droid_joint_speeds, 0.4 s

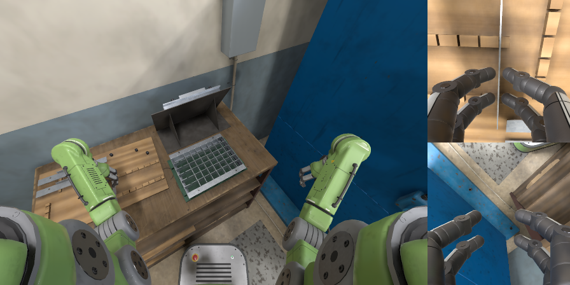R joints 35 -16 55 76 110 159 -2, 384 -410 107, 0 0 -100, 22 97 0, 40, tips 18 -28 146, 18 28 147, -18 28 147, -18 -28 147. L joints 40 -4 42 72 123 144 19, 396 474 65, 0 0 -100, -45 90 0, 7, tips 19 12 146, 18 -12 146, -18 -12 147, -18 11 147. Torso joints 794. Base. Head 0 53. Camera 97 9 773, 60 0 -80, 0 -100 1

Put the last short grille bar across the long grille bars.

[0.00, 0.00, 0.00, 0.00, 0.00, 0.00, 0.00, 0.68, 0.000, 0.000, 0.000, 0.000, 0.000, 0.000, 0.000, 0.000, 0.000, 0.000, 0.000, 0.000, 0.00, 0.05, -0.19, 0.03, 0.17, -0.23, 0.17, 0.94, 0.000, 0.000, 0.000, 0.000, 0.000, 0.000, 0.000, 0.000, 0.000, 0.000, 0.000, 0.000, 0.000, 0.000, 0.000, 0.000, 0.00, 0.00]
